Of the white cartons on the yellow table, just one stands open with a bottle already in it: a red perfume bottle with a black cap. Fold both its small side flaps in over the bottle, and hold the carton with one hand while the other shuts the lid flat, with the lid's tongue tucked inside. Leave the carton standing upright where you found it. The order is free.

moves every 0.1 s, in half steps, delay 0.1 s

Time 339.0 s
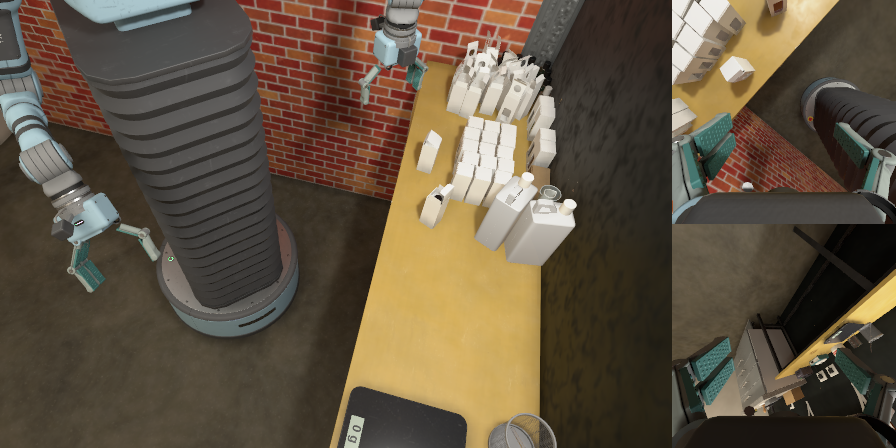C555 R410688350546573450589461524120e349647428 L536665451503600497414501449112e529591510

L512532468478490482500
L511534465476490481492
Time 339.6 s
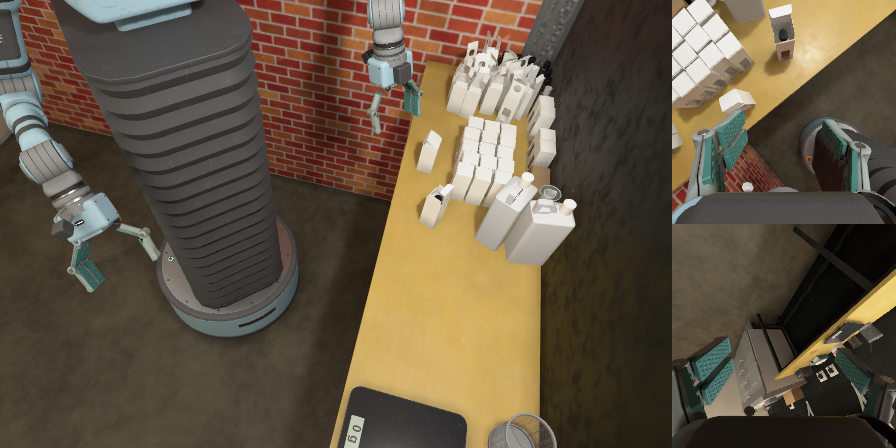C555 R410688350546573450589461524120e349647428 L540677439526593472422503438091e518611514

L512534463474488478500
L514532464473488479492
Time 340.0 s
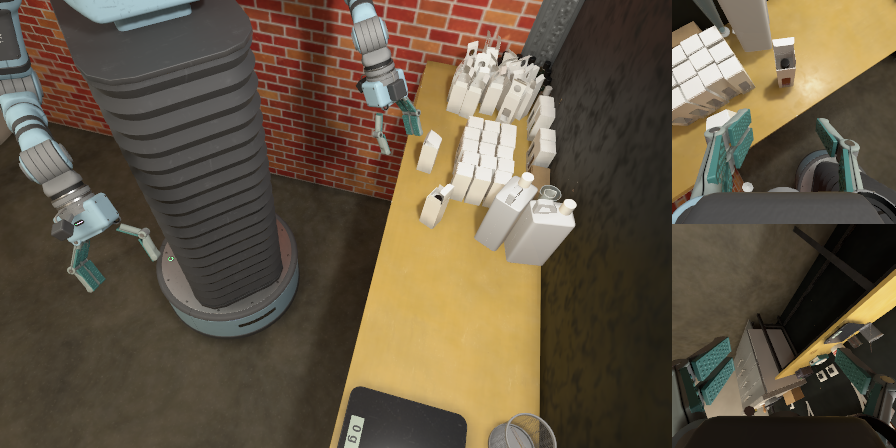C555 R410688350546573450589461524120e349647428 L543684431542581459428502431078e504628513

L511532465474488478500
L509530468475488479500
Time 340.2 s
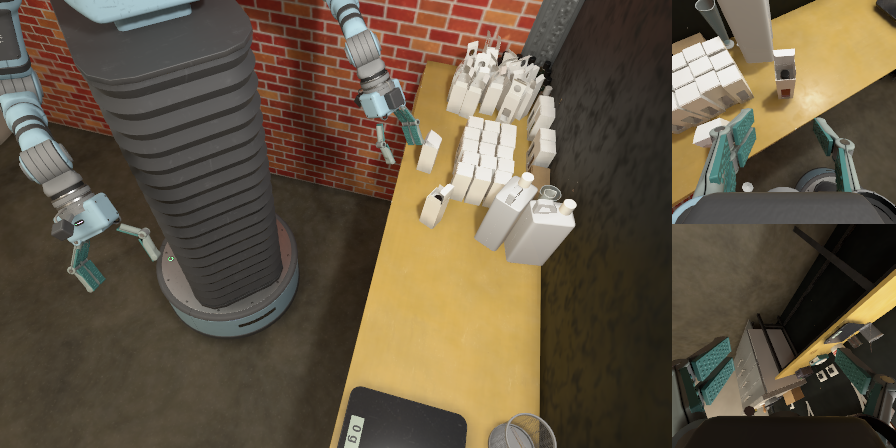C555 R410688350546573450589461524120e349647428 L545688428550573454431501427074e496635511

L506522478483492485500
L501510491492496493500
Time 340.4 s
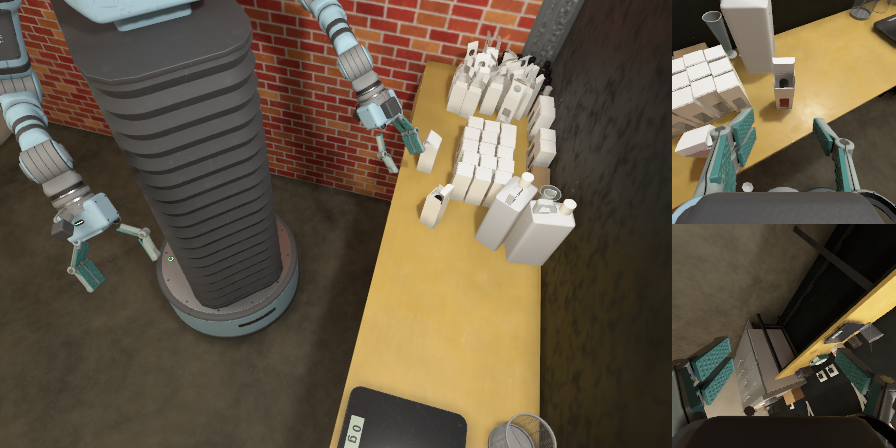C555 R410688350546573450589461524120e349647428 L545690426554569451433500426074e491639508

hold
L500500500
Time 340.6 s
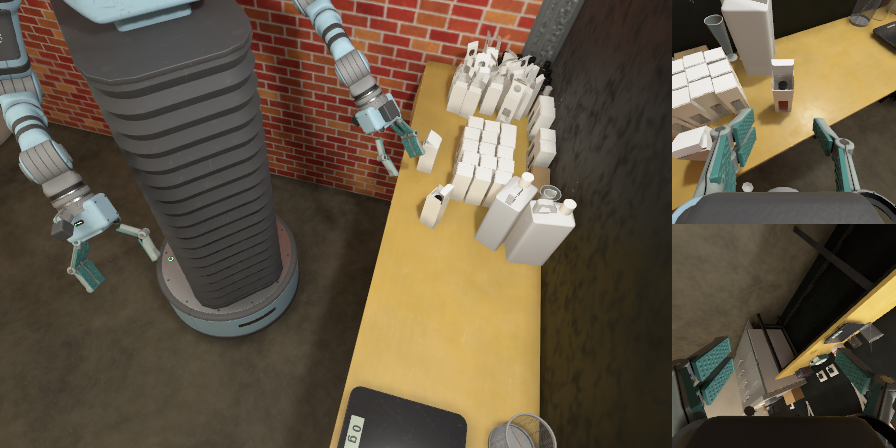C555 R410688350546573450589461524120e349647428 L545690426554568451433500426074e490639508

hold
hold
R500500500509514489484 L510518492498500496497
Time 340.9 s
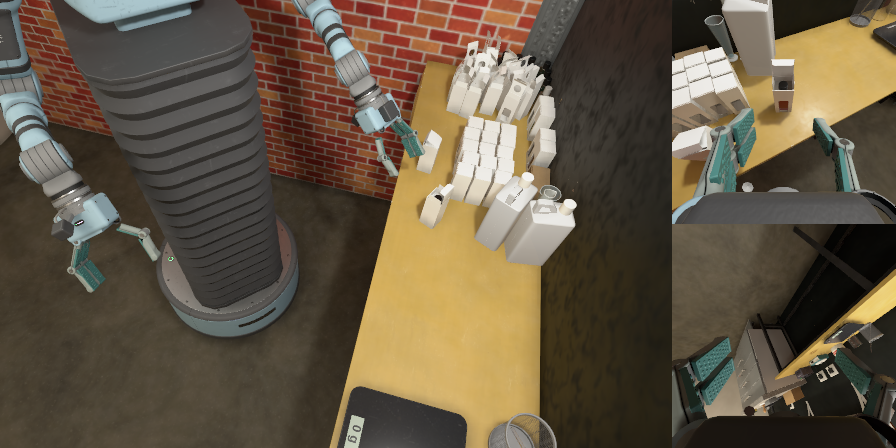C555 R410688350546573450589461524120e349647428 L545690426554568451433500426074e490639508

R500500500519532479467 L519540483494500494491
R500500500532550465500 L527554479492500490500
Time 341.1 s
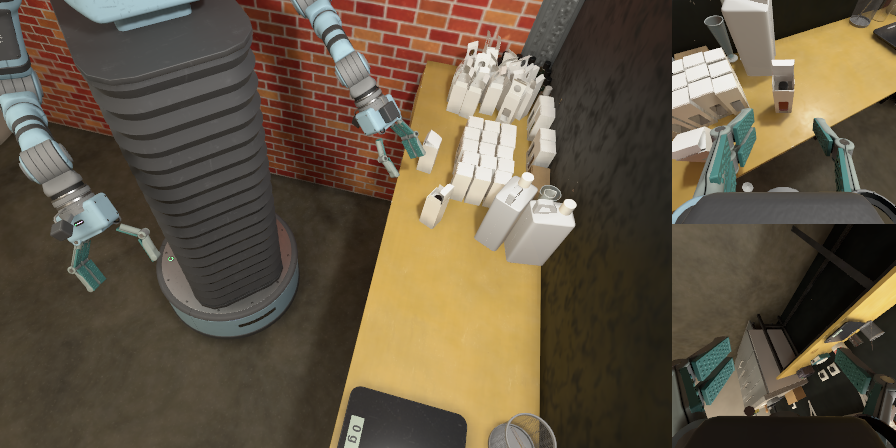C555 R410688350546573450588455515113e349647428 L547693424555567450433500426070e488642504

R500500500541566454464 L531562474490502489495
R500500500547574449500 L532564473492502490500
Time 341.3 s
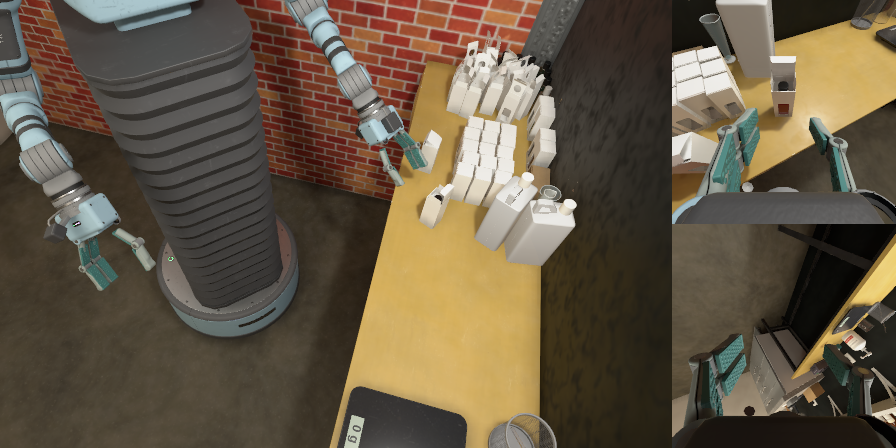C555 R410688350546573450581442490084e349647428 L550699422558563448433500426063e487644499

R500500500549576448478 L532558473493500491500
R500500500549578448500 L532544470496500495500
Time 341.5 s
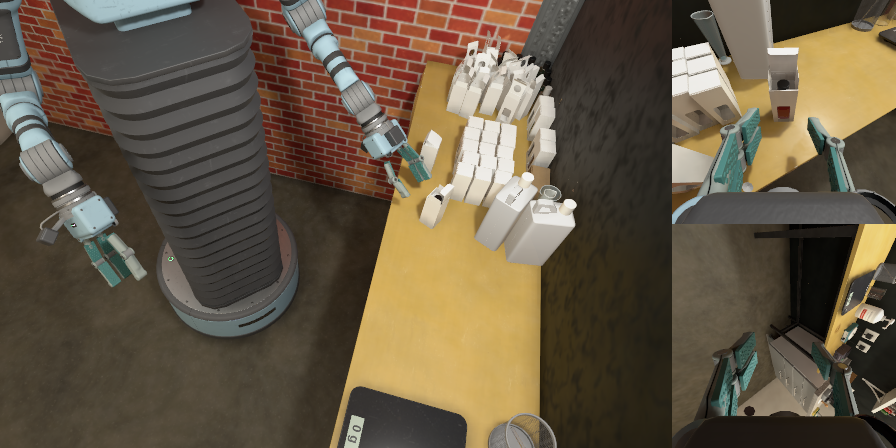C555 R410688350546573450561433459068e348647428 L553706419559559445432500426061e487646491

R498500499549578448500 L533532468
R500500500548576447500 L537524469
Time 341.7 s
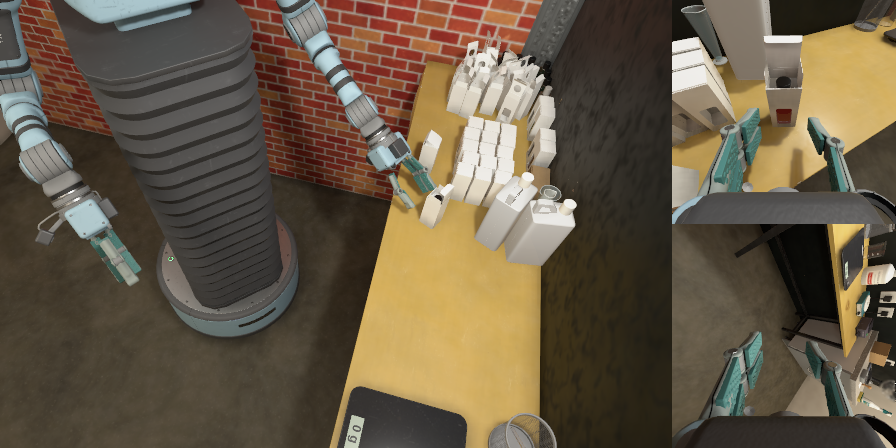C555 R410688350546573450531434432054e349647428 L557710415560557444432500427061e489647484

R500500500546572450500 L535518468
R500500500537558461500 L527512474
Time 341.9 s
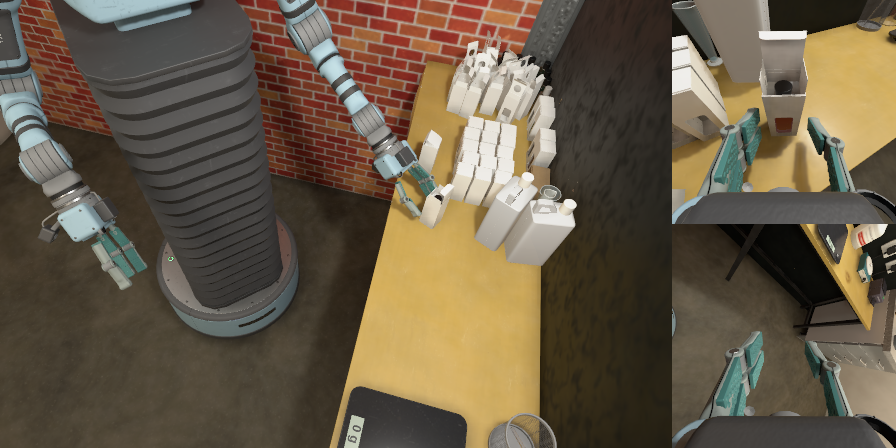C555 R410688350546573450489449415054e348647428 L562713410560557444432500427061e492646477

R500498500524538475500 L519506483
R500498500513520487500
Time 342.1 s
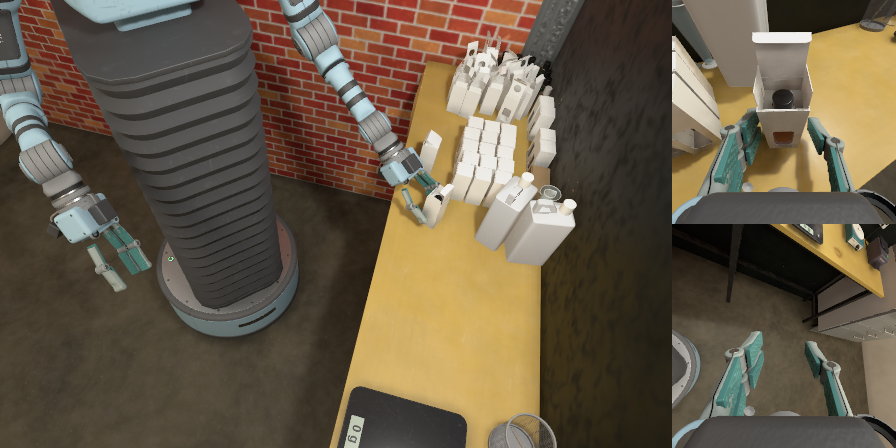C555 R410688350546573450471459414054e349647428 L564714408560557444432500427061e494645474

L503500499
hold
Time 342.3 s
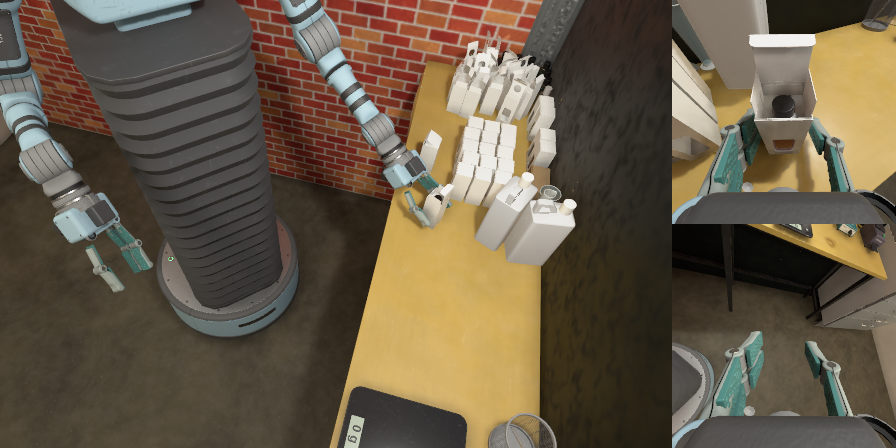C555 R410688350546573450467462414054e349647428 L565714408560557444432500426061e494645473

hold
L501500498500500500476
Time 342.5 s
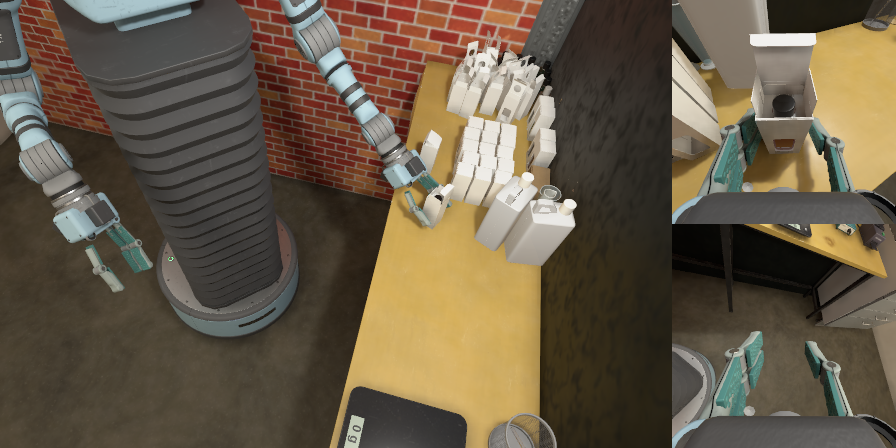C555 R410688350546573450467461414054e349647428 L565714408560558445432500426061e494645473

hold
L500500500
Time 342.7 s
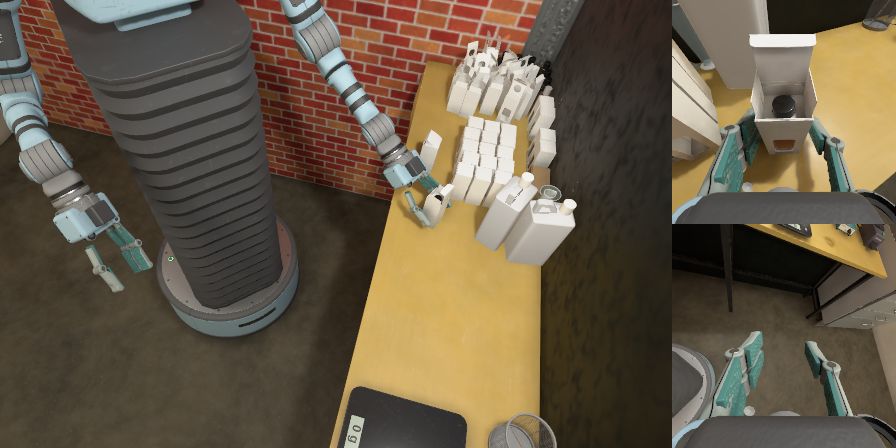C555 R410688350546573450468461414054e349647428 L565714408560557444432500426061e494645473

hold
hold
hold
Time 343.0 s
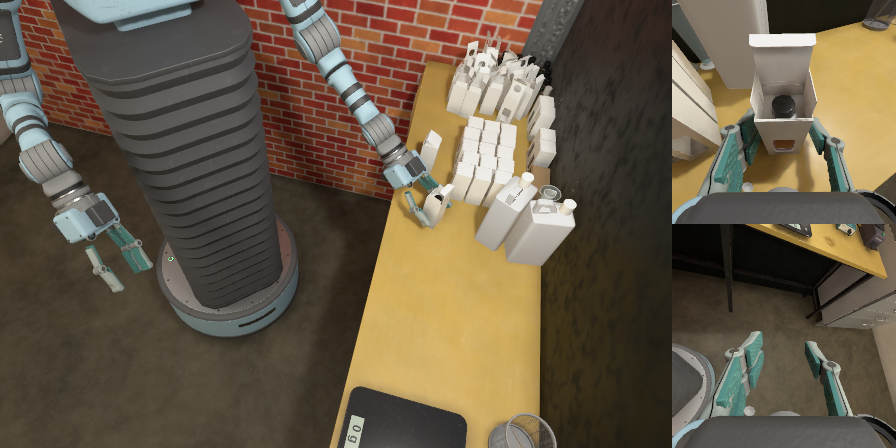C555 R410688350546573450468461414054e349647428 L565714408560557444432500426061e494645473

hold
hold
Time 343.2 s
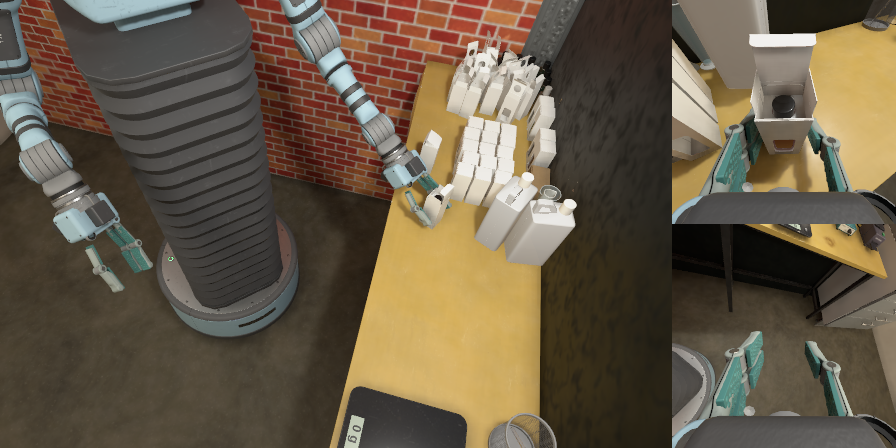C555 R410688350546573450468461414054e349647428 L565714408560557444432500426039e494645473

L500500500500500500496
hold
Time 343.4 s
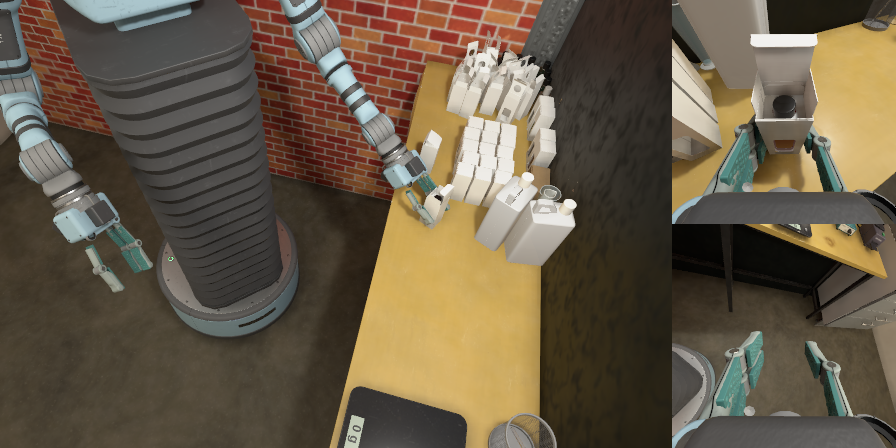C555 R410688350546573450468461414054e349647428 L565714408560557445432500426039e494645473

R510498499505504496500 L500490500
R527492497516510489500 L499474502
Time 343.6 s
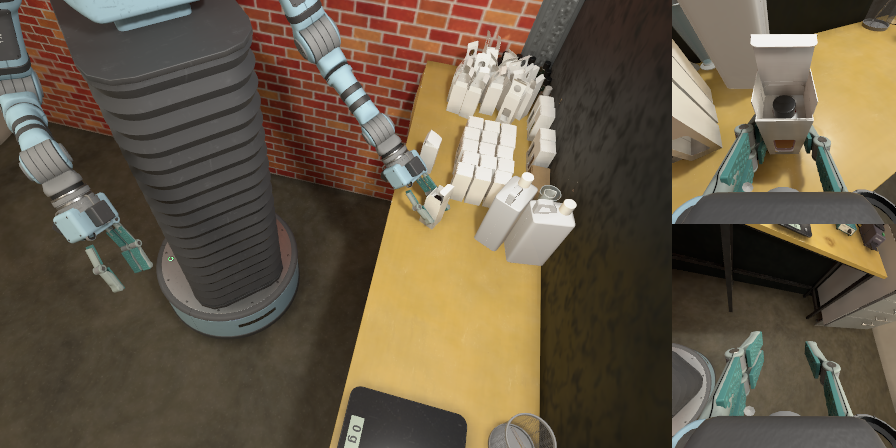C555 R410688350546574450466463414054e350647428 L565713408560558445432500426039e494645474

R540484496524514484500 L488458493500502500500
R546482492527516481500 L470448480498506499500
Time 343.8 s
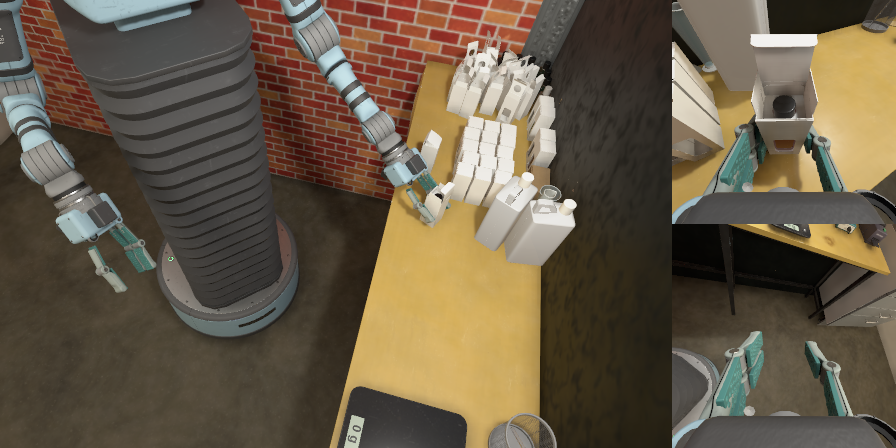C555 R415686349548575454460473413054e353649425 L564709408560558445432500427039e493646477

R549480492529516482500 L457450458498512499500
R548478493529514482500 L448466434498520499500
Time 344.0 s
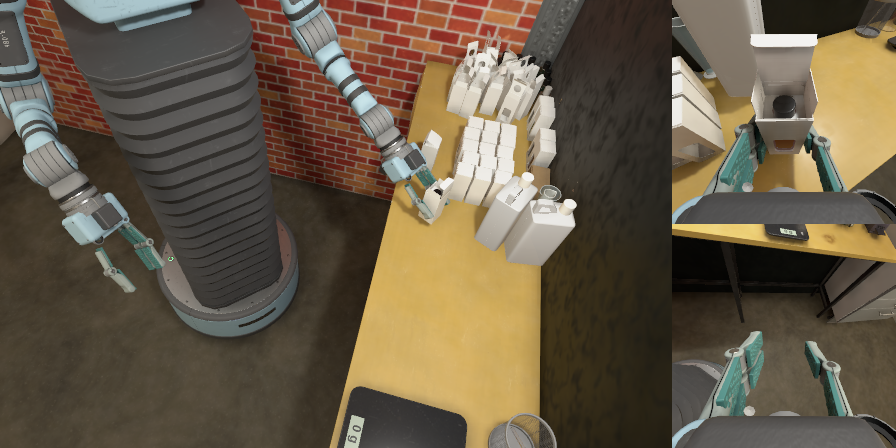C555 R419685348550576458454482413054e358650421 L560704406559558443431500428039e491647480

R551476493529516482500 L443476420498524499500
R552474491530516481500 L440480416498526499500
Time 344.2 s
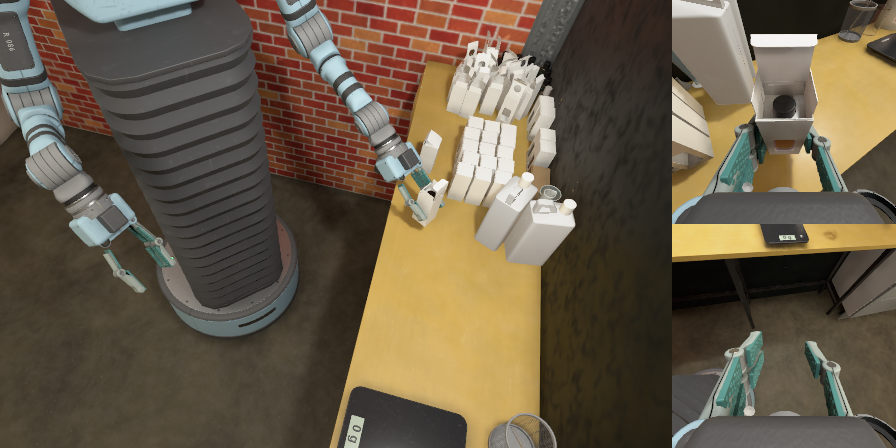C555 R424682348552577463448495415054e364651417 L555701398554558439425500434039e488647477

R553472492530516481500 L440478416499526502500
R552472491527514481500 L440478420499524502500
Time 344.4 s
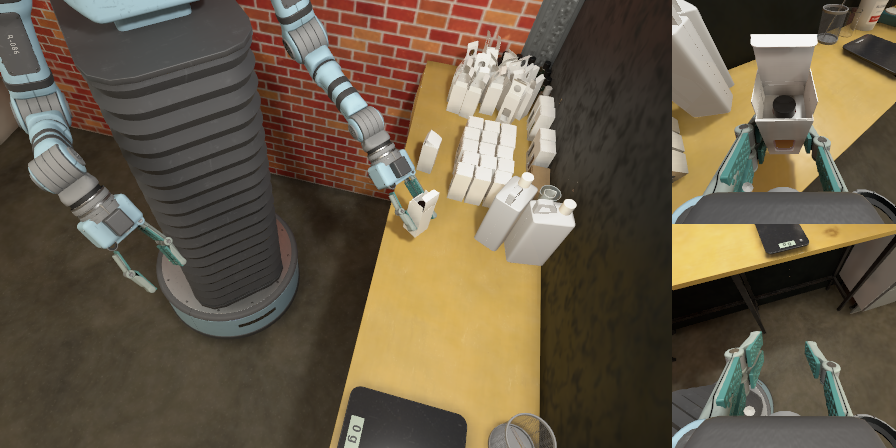C555 R430679347556577469443508418054e368651413 L548699389549557434420501441039e486648472

R554468490527516481500 L437478418499526502500
R552466491529516482500 L436478420500526500500
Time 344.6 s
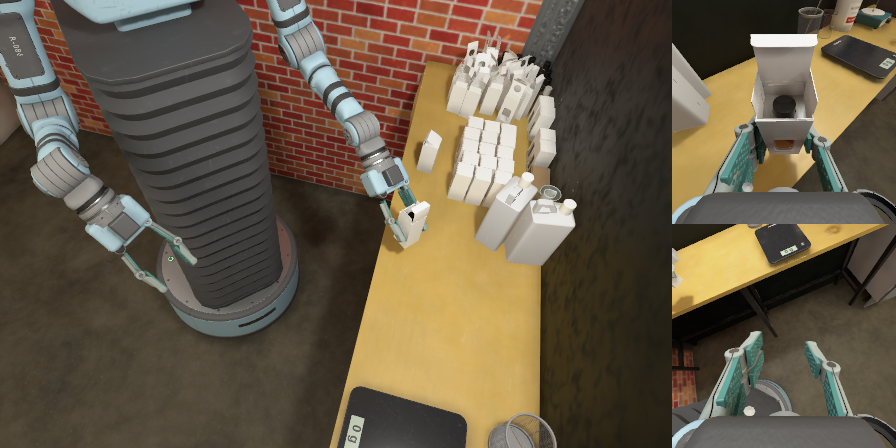C555 R436676346559576473439521424054e373650409 L542697380543558430415500448039e484648467

R553464489529516482500 L435478422500526500500
R557462487528516480500 L432478423499526502500
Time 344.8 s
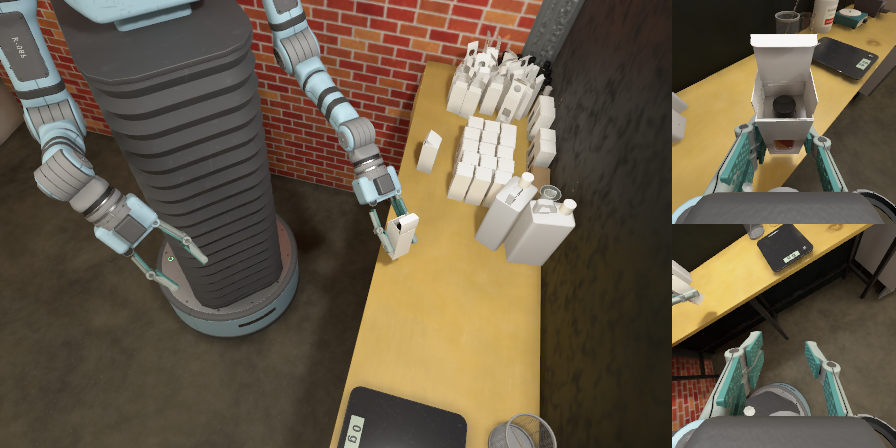C555 R442672345563575478436533431054e378649405 L535695371536558427410501456039e482648462

R555460486528516480500 L431478424497526501500
R555458486528516480500 L431476424497528501500
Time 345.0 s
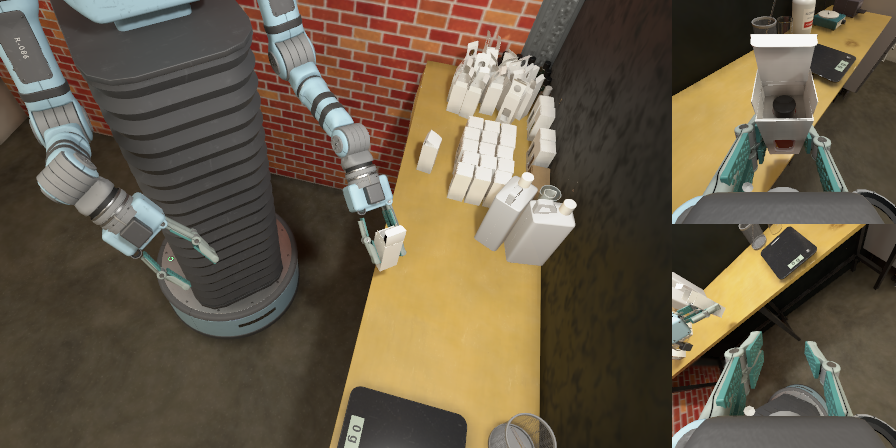C555 R448668343567572482435545439054e383647401 L528693363529558424407500464039e480647456

R556458484527516481500 L428476425500528500500
R553456480527516481500 L428476429500526500500
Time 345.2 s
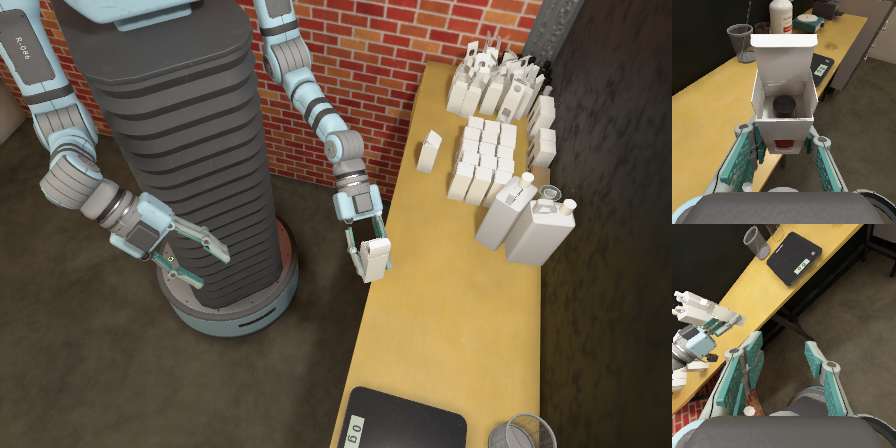C555 R456663341572568486435558451054e387645398 L518690353520557421403500476039e478646451

R554454479528516480500 L426476428499526502500
R552454479527516481500 L427478431499528502500
